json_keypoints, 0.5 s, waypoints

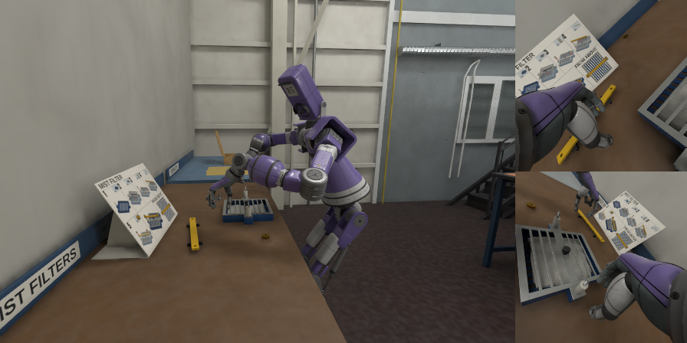R 417 -109 133, 0 0 -100, 77 64 0, 46, tips 15 16 125, 24 77 126, 6 77 126, -10 40 66. L 542 255 108, 0 0 -100, -96 28 0, 46, tips 15 -17 125, 24 -77 126, 6 -77 125, -10 -40 66. Base. Camera 483 1318 465, -9 -98 -19, -100 9 0
{"right": {"points": [416.0, -108.3, 253.1, 391.1, -130.1, 133.1, 442.0, -87.4, 133.2], "thumb": [15.0, 15.7, 124.5], "index": [23.7, 77.2, 125.5], "middle": [5.9, 77.0, 125.6], "ring": [-9.9, 40.3, 65.5]}, "left": {"points": [542.4, 255.4, 228.1, 510.2, 264.4, 108.3, 573.5, 246.2, 108.0], "thumb": [14.7, -16.5, 124.5], "index": [23.7, -77.3, 125.6], "middle": [6.1, -77.4, 125.2], "ring": [-10.3, -40.2, 65.6]}, "base": [0.0, 0.0, 0.000]}

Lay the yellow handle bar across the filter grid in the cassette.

{"right": {"points": [402.7, -194.3, 256.8, 373.4, -211.2, 137.0, 430.7, -177.8, 136.6], "thumb": [15.2, 16.3, 124.5], "index": [23.7, 77.6, 125.4], "middle": [5.9, 77.2, 125.7], "ring": [-9.9, 40.3, 65.6]}, "left": {"points": [652.6, 307.5, 191.1, 620.4, 301.2, 71.1, 685.1, 313.7, 71.2], "thumb": [14.9, -15.8, 124.5], "middle": [6.1, -77.7, 125.2], "ring": [-10.3, -40.4, 65.2]}, "base": [0.0, 0.1, 0.000]}
